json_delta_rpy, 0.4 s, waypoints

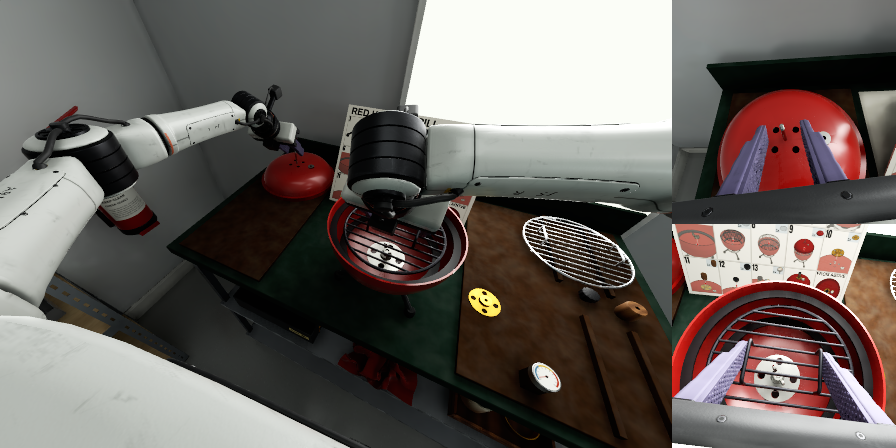R 474 18 195, 59 -10 -80, -16 -99 0, 94. L 765 397 131, 69 3 -72, 4 -100 -1, 43. Base. Camera 146 27 501, 66 23 -72, 33 -94 0

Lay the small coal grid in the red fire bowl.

{"right": {"position": {"x": -0.8, "y": 0.5, "z": -25.4}, "rotation": {"roll": 0.2, "pitch": 0.0, "yaw": 0.2}, "grip": 0.64}, "left": {"position": {"x": -0.2, "y": -0.3, "z": 0.3}}}
